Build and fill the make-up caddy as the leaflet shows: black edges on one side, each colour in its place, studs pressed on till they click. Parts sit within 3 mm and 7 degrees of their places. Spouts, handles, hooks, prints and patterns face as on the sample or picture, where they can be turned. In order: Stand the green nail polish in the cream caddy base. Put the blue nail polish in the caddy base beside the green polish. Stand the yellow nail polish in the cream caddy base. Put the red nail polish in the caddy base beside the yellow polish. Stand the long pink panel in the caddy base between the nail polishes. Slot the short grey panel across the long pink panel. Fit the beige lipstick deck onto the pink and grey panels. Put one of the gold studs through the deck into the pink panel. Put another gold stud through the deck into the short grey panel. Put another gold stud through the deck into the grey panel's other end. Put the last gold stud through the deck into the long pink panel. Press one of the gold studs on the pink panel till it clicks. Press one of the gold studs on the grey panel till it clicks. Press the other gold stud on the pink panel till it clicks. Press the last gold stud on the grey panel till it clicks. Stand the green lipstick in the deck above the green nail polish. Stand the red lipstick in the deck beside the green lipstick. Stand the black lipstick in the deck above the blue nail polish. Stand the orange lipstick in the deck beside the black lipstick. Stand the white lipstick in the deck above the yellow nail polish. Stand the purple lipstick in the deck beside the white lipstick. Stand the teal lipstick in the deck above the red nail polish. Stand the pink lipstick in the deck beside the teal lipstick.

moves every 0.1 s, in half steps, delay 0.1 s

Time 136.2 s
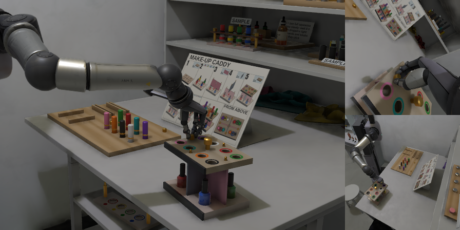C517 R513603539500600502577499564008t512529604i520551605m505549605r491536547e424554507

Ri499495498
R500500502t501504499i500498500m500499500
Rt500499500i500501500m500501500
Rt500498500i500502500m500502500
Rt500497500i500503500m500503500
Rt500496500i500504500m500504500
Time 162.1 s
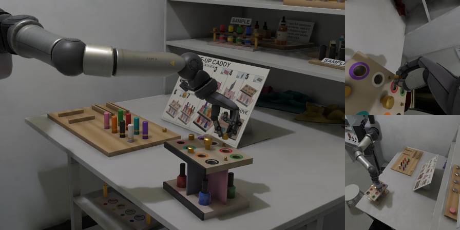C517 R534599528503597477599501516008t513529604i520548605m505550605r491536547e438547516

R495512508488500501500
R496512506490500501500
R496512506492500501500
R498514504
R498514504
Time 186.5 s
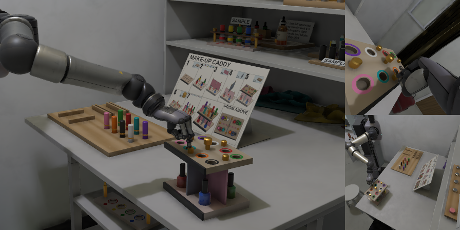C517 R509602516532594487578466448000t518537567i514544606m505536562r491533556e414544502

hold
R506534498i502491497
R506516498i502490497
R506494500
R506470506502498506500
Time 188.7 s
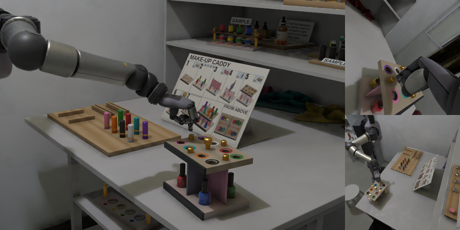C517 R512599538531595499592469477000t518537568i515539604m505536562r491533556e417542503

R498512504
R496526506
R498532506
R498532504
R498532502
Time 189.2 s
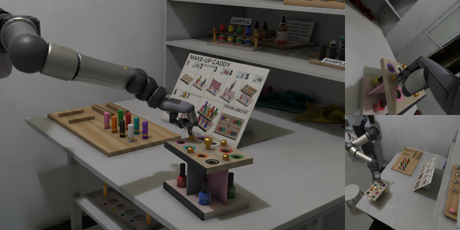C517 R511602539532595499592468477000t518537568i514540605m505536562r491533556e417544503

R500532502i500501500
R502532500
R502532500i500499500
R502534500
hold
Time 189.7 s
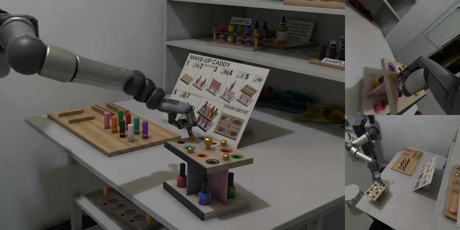C517 R511602539534594499592467478000t518537567i514543605m505536562r491533556e417545503

R504536498i500497499
Ri501497499
R506538498i501496499
hold
hold
Ri501493498
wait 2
R504520498i501493498
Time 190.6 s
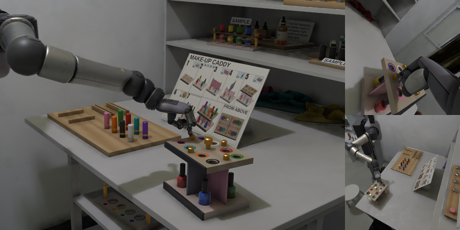C517 R511602539534594499591466477000t518537567i514543605m505536562r491533556e417545503

R506502498
R508480497i501492497
R512462495500498504500i501493497
R529450486500492502500i501494498
R550450471500486500500i500502501
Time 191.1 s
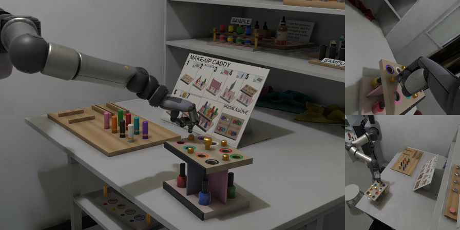C517 R513598538531595499593469479000t518537567i515535602m505536562r491533556e417542503

R577464457500480500500i499505502
R596482450500478500500
R591498452500480500500
R577510461500484498500e558474534
R548518475498488498500
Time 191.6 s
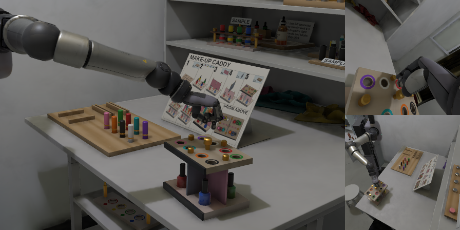C517 R530595529530595504595470491000t518537567i515540604m505536562r491533556e426535508

R525524488
R508520497
R502514498500500498500
R500506502
hold
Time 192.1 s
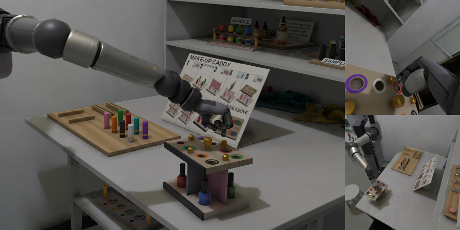C517 R533598527531595504595469494000t518537567i514540604m505536562r491533556e430536510

hold
hold
R498502502
R498514504
R498526506
R497532508
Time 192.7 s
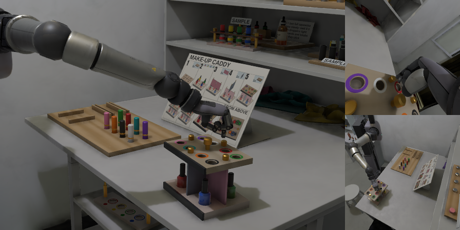C517 R533600527531595504595469494000t518537567i514540604m505536562r491533556e430538509

R498532506
R498532502i500499500
Ri500499500
R504532500
R504532500
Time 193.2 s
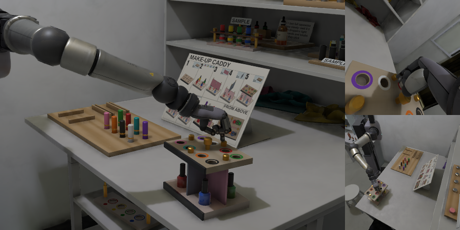C517 R532602527533594505594467494000t518537567i514541605m505536562r491533556e430541509

R504534500
R504536500
hold
hold
R506538500
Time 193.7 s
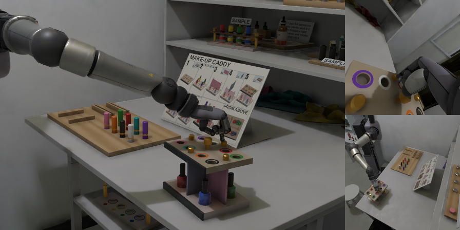C517 R532602528534594505594466494000t518537567i514543605m505536562r491533556e429541509

Ri501497499
Ri501496499
hold
Ri501494498
hold
Ri501494498
Ri501493497
R506530500i501492497
R506514500
R506500500497500510500i501494498
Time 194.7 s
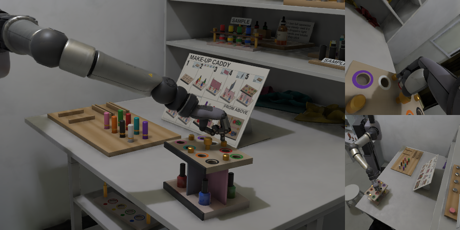C517 R532602528534594505594467494000t518537567i514542605m505536562r491533556e429541509

R506486500497500514500i501494498
R504474500497500520500i501494498
R502466502496502528500i501494498
R500462504496502534500i500501500
R501466508495500538500
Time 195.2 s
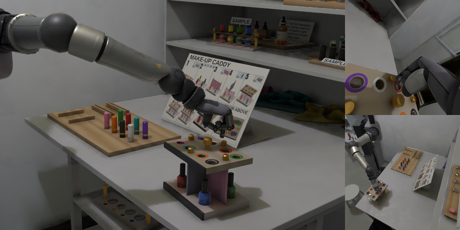C517 R533598527519598502598481493000t518537568i515535603m505536562r491533556e434530513

R503472508496500536500i499503501
R501480508498498530500i499504502
R500486506499500520500
R498490504499500512500
hold
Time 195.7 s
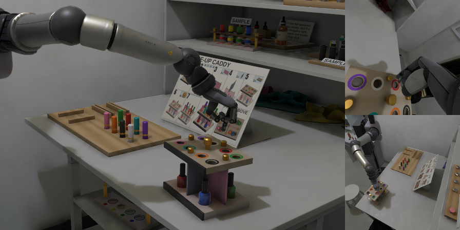C517 R533594527501600500600499494000t518537567i514540605m505536562r491533556e438529517

hold
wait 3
Rt499501506i499508502m500500503
Rt498493524i500524504m500502517
Rt496473536i501538503m499519536
Rt496457530i503541499m500546539
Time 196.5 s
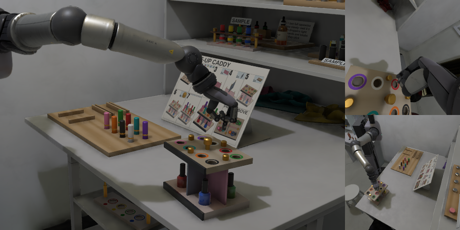C517 R533593527500600500600500493000t517536581i514551607m505536572r491533556e438529517

Rt497461515i505527497m500546526
Rt499474502m502533509
Rt499488498i503509497m501517500
Rm501509500
hold
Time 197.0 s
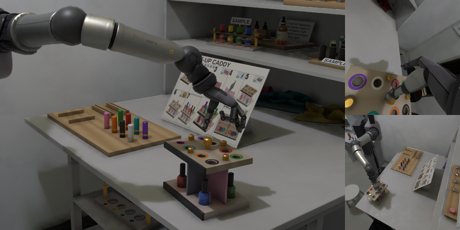C517 R533593527500600500600500493078t513492604i519582607m505584606r491533556e438529517

Rm500502500
R498500506t500507501i501499500m500497500
R489498519500494500500t500515501i501491499m500489499
R475494538500486500500t500515501i501491500m500489500
R457492567500474500500t500512500i500494499m500489500
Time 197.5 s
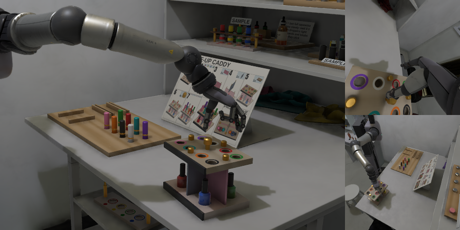C517 R532593530500600500600500496064t513502605i520577606m505581605r491533556e438528517

R442490592500464500500t500512500i500492499m500488500
R430488612500458500500t500512500i500490500m500488500
R424488619500454500500t500507500i500490500m500488500
R422490623500452500500t500504500i500495500m500495500e479480491
R419494625500452500500t500503500i500495500m500495500
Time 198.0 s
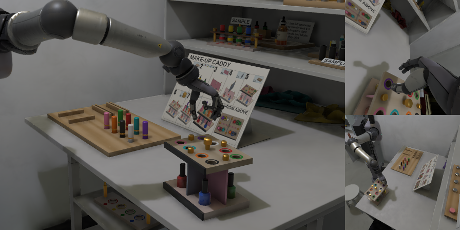C517 R520592548500600500598500521038t512515605i520566606m505566605r491533556e433525514

R419498627500452500500i500498499m500499499
R421500625500452500500t500501500i500497500m500497500
R421504625500452500500t500503500i500498500m500498500
R421506625502452500500t500500499
R421508625502452500500t500500499
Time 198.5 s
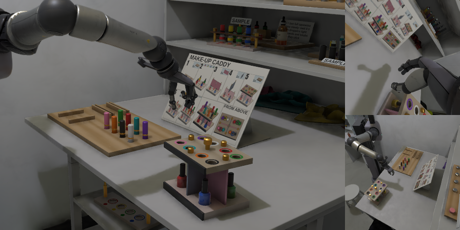C517 R503592575500600499584500555031t513518605i520562605m505562605r491533556e432523514

R421510625502454502500t500499500
R422514623500454500500
R422516623500454500500
R422520623500452500500
R422522623500452500500
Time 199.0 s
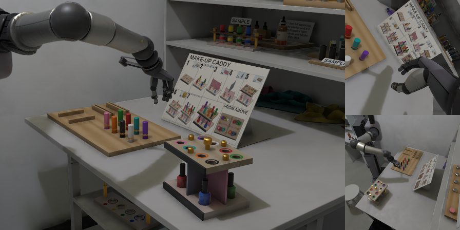C517 R488595600500600500562500579032t512517604i520561605m505562605r491533556e440528519

R422524623500452500500
R422526623500454500500
R422528621500454500500
R424530621500454500500
R424534619500454500500
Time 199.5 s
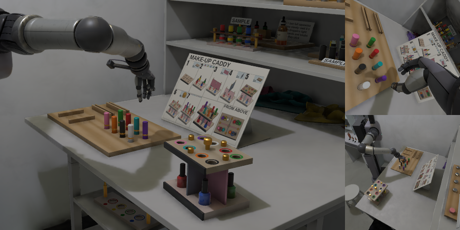C517 R472601625500600499533501595032t512517605i520561605m505562605r491533556e452538532

R424538619502454500500
R424540619502454500500
R424542617500454500500e531566606
R426546611500458500500e521570608
R433550602500462500500
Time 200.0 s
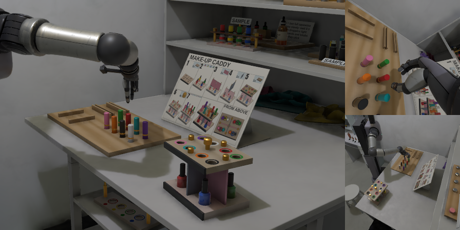C517 R459608646500600500504500600032t512517605i520561605m505562605r491533556e459547548

R449550575502472500500
R469544546502482500500
R483532521
hold
hold
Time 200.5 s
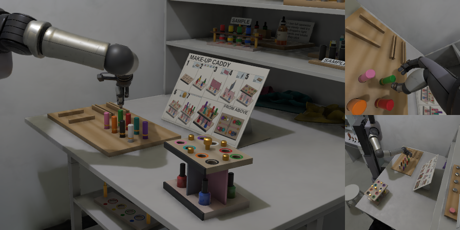C517 R451617658500600500488500599032t512517605i520561605m505562605r491533556e460557563

R498502502
hold
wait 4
R498498498
hold
hold
